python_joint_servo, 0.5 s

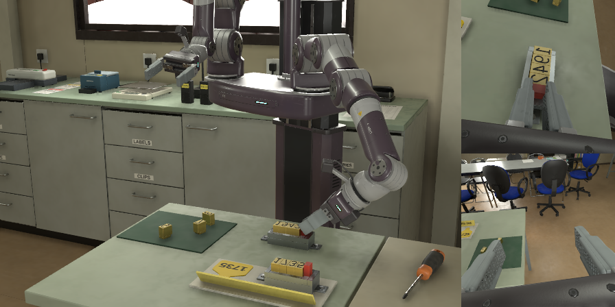R joints -19 -14 45 144 1 -67 172, 390 -76 326, 91 30 -29, 35 -93 13, 94. L joints 57 83 20 25 -141 -87 -140, 421 481 47, 28 -71 -64, -93 -37 0, 17. Torso joints 744. Base. Camera 1439 1326 578, -66 -71 -26, -73 68 -1
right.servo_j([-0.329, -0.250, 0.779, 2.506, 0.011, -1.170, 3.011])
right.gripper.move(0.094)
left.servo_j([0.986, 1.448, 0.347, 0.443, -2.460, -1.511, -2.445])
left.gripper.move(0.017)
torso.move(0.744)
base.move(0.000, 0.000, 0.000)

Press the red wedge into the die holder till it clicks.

right.servo_j([-0.330, -0.249, 0.781, 2.505, 0.011, -1.171, 3.010])
left.servo_j([0.987, 1.443, 0.347, 0.445, -2.460, -1.516, -2.442])
left.gripper.move(0.040)
